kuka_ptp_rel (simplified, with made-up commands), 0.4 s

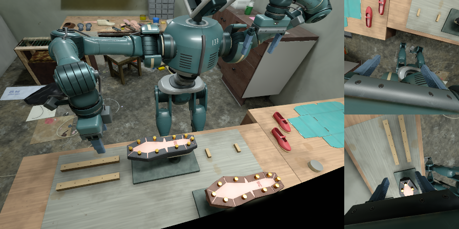R joints 124 64 -112 86 -76 100 -69, 465 -412 1124, 1 0 -100, -100 1 -1, 70. L joints 152 51 -99 120 -36 104 -107, 245 187 1261, 0 0 -100, 0 -100 0, 110. Torso joints 421. Base. Camera 775 -298 1541, -65 20 -73, 22 97 7

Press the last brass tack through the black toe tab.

END
